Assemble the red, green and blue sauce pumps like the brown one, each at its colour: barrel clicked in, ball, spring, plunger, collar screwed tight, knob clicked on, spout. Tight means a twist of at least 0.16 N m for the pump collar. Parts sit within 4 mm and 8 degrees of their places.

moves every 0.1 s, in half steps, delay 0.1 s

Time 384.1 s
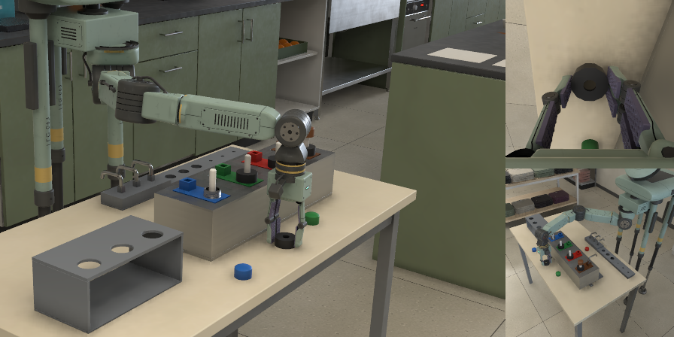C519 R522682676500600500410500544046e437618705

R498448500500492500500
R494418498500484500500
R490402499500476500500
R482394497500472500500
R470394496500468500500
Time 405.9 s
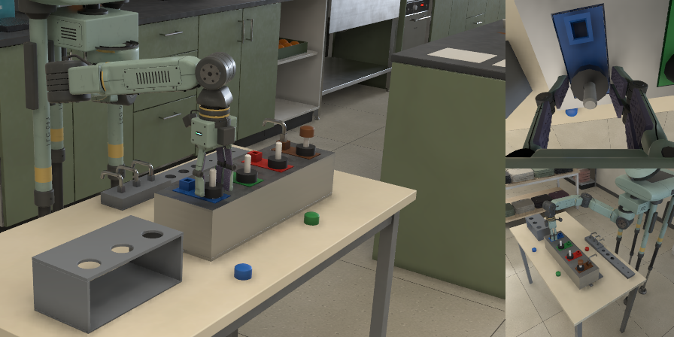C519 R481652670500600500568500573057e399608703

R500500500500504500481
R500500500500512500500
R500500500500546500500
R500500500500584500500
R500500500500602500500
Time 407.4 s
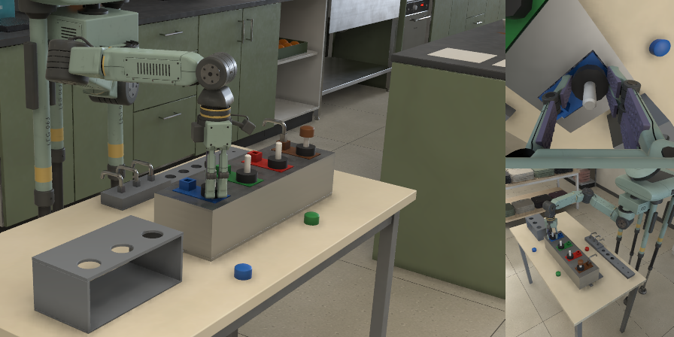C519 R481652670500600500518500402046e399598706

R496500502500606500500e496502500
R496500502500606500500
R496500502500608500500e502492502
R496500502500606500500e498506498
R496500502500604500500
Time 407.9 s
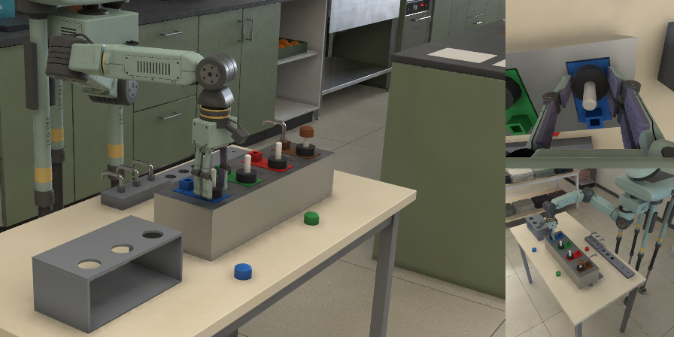C519 R481652670500600500428500431046e399596707

R496500504502606500500e498494502
R496500504502604500500e498508496
R498500504502608500500
R498500504502606500500e502498500
R498500504502606500500e498508498
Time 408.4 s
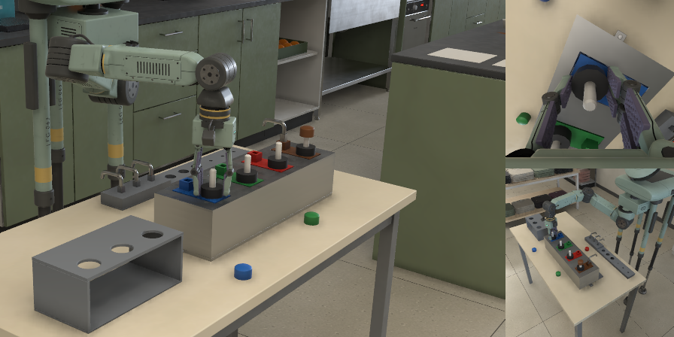C519 R481652670500600499403500522046e399597707

R498500504502604500500
R498500504500606500500
R500500504500602500500e496506498
R500500504500580498500
R500500504500558498500
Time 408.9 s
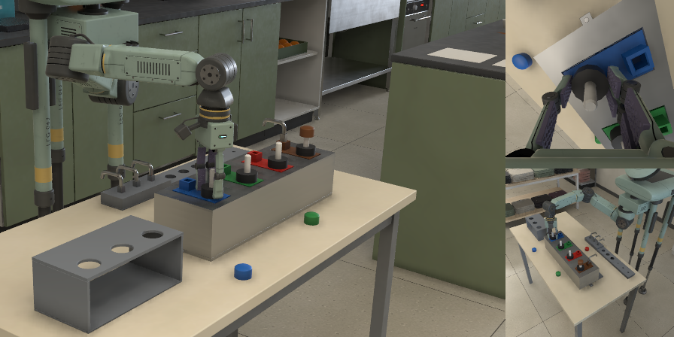C519 R481653670500600500461500592046e399597707

R500500504500546500500e500500500
R500500504500542500500
R500500504500526498500
hold
hold
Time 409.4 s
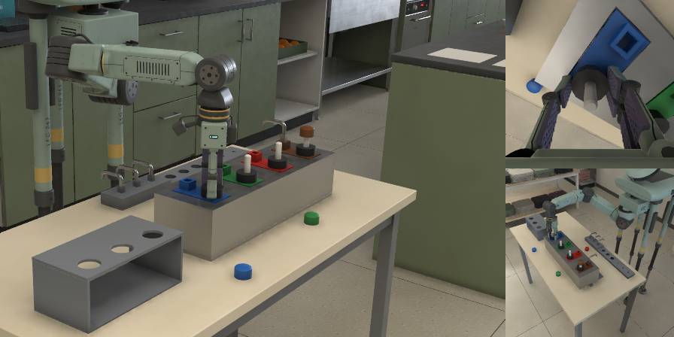C519 R481653670500600500496500600046e399596707

R500500500500500500500
hold
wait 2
R500500502500496500511
R502500502500488500500
R502500502500454500500
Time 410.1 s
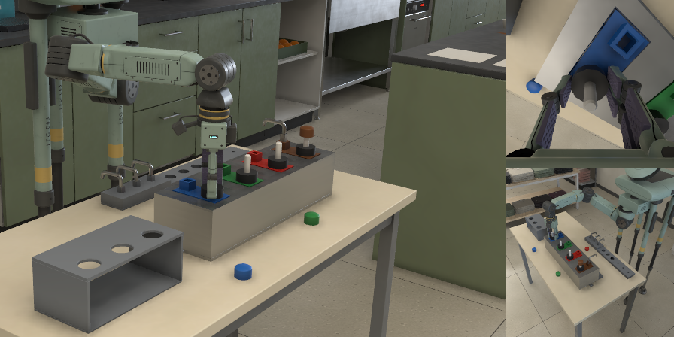C519 R481653670500600500494500600050e399597707

R500500502500416500500
R500500500500400500500
R500500500500398500500
R500500500500398500500
R500500500500396500500
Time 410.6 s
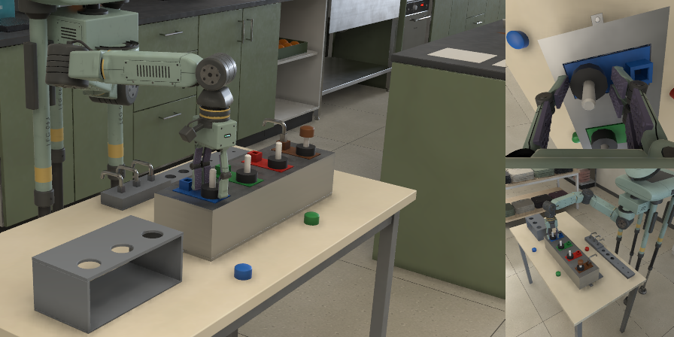C519 R481653670500600500425500566057e399600706

R500500500500396500500
R500500500500404500500
R500500500500442500500
R500502500500478500500
R500500500
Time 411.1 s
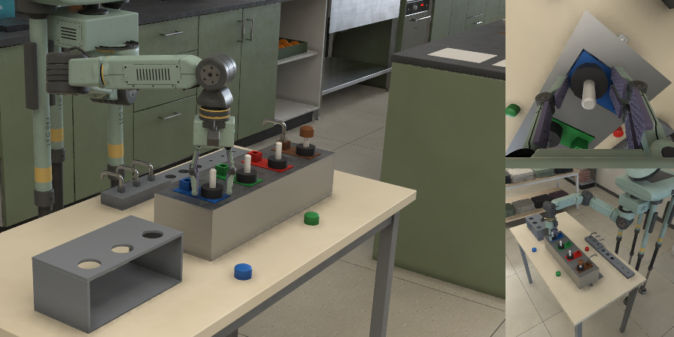C519 R481653670500600500400500497057e398604705

hold
R500500500500500500481
R500500500500502500500
R500500500500508500500
R500500500500526500500
R498500500500542500500
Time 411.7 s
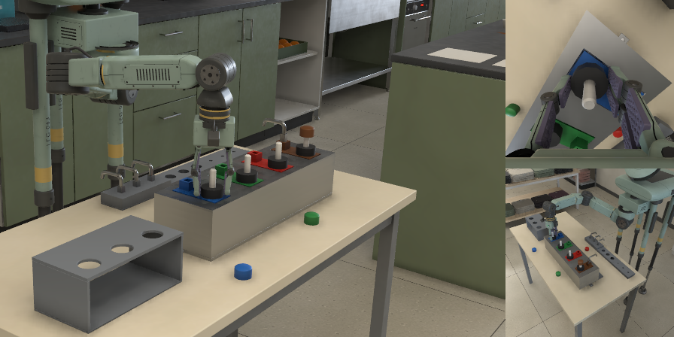C519 R481653670500600500400500499048e398604705

R498500500500550500500
R498500500500552500500
R498500500500552500500
R498500500500552500500e500498500
R498500500500552500500
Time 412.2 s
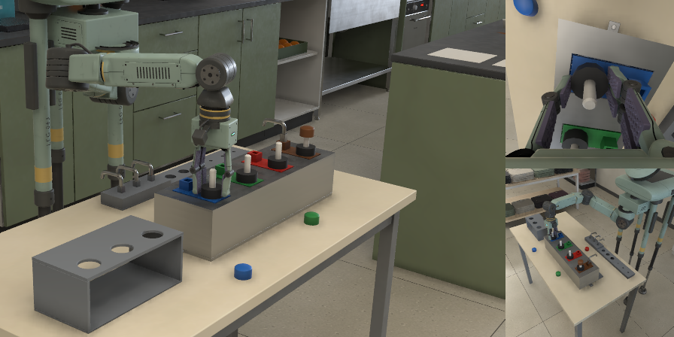C519 R481653670500600500409500542047e398602705

R498500500500552500500
R498500500500552500500
R498500500500548500500
R496500500500538500500
R496500500500526500500
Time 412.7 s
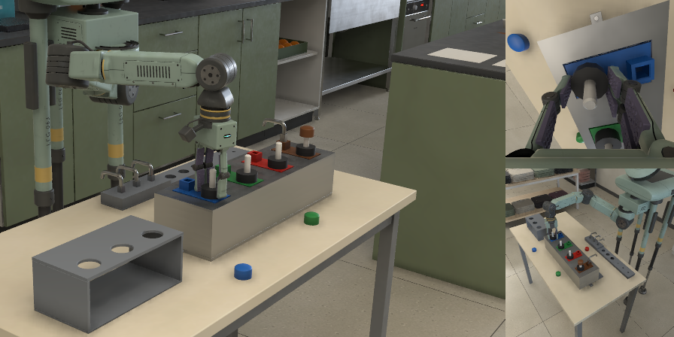C519 R481653670500600500438500578047e399600706

R500500500500490500500
hold
hold
hold
hold
R500500500500498500511
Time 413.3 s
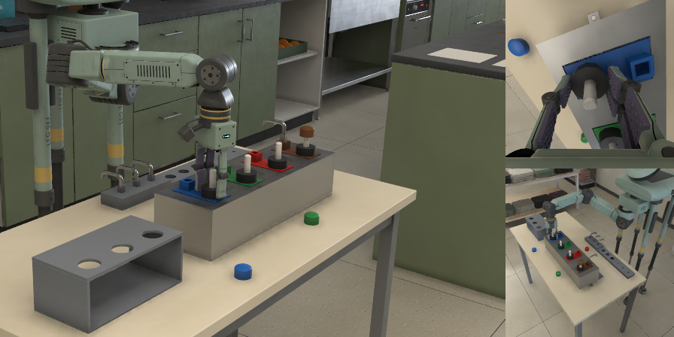C519 R481653670500600500439500580047e399600706

hold
hold
hold
hold
hold
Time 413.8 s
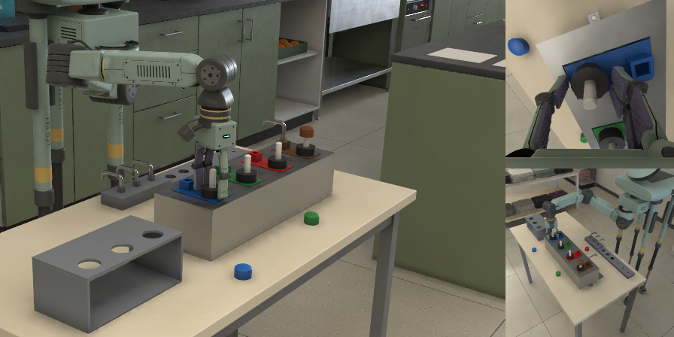C519 R481653670500600500439500579058e399600706

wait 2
R500474500
R498448504500498500496
R493422518500492500500
R482416539500488500500
R472440566500486500500
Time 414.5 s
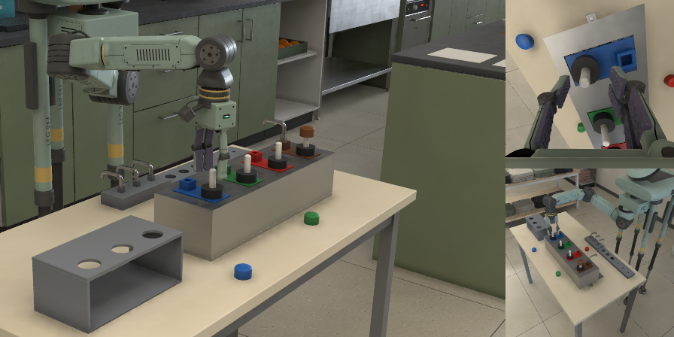C519 R480640673500600500436500577054e399595708

R463472590500486500500
R458504601500488500500
R457522599500490502500
R458532601502490502500e439510515
R458538601502492500500
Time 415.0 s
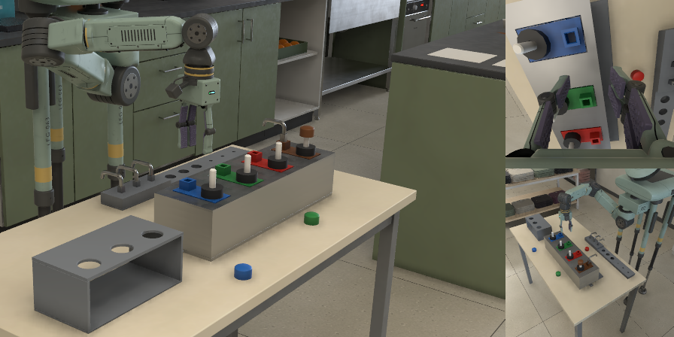C519 R470638697500600498428501569054e384589714

R457544597504492500500
R459550594504490502500
R463558588502490502500
R468568580502490500500
R474582566502488500500
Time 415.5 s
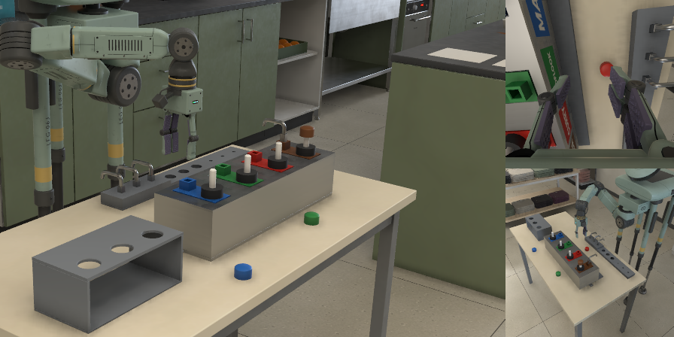C519 R459651722500600499422501562054e370592718

R479588549502488500500e483540491
R488578531502490500500e493538488
R495560514502494500500e499528490
R498530504e502516494
R500510502
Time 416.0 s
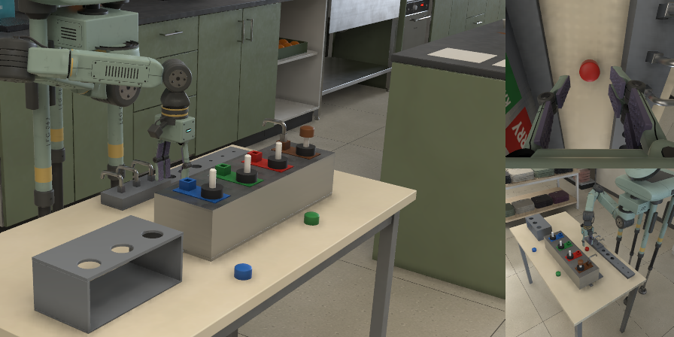C519 R455670731500600500417500556054e366601716

hold
R500500500
hold
R500512500
R500528500
R500538500
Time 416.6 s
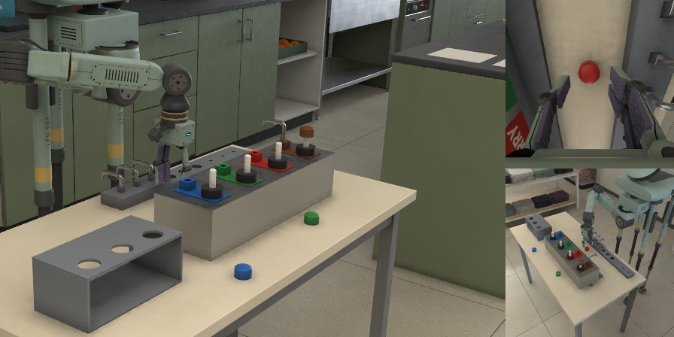C519 R455672731500600500417500556054e366602716

R500540500
R500536500
R500528500
R500516500
hold
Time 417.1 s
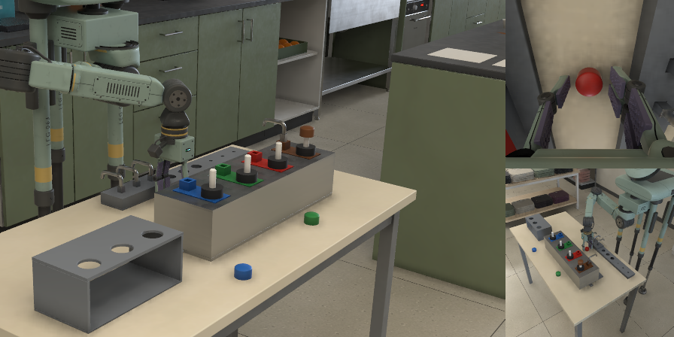C519 R455682731500600500417500556054e368606714

hold
R500500500500498500460
R500500500500498500460
R500500500500500500460
R500500500500500500460
R500500500500500500460
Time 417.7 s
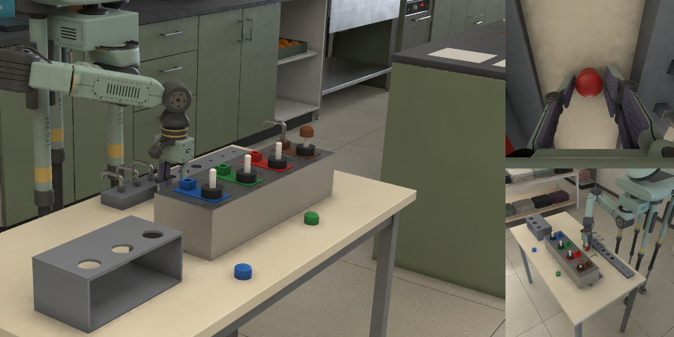C519 R455682731500600500417500555037e368606714

R500500500500500500465
hold
hold
hold
hold
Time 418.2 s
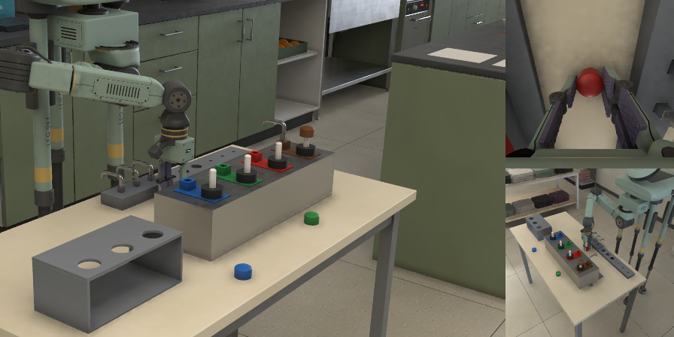C519 R455682731500600500417500555034e368606714

hold
hold
R500476500500498500500
R502450500500492500500
R510424497500484500500
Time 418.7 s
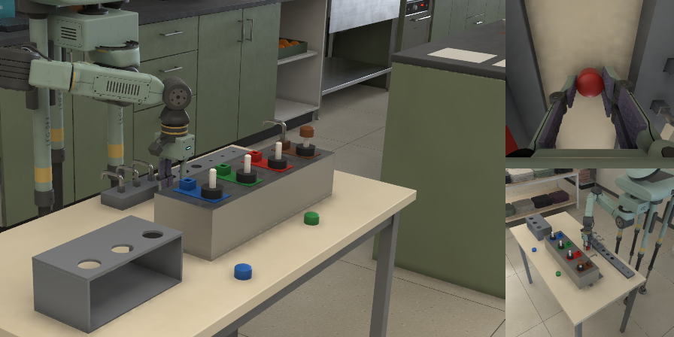C519 R455679731500600500416500554034e367605714

R520406497500476500500
R534404496500472500500e532472494
R548406495500468502500e549476483
R562416495500468502500
R576424492500470500500
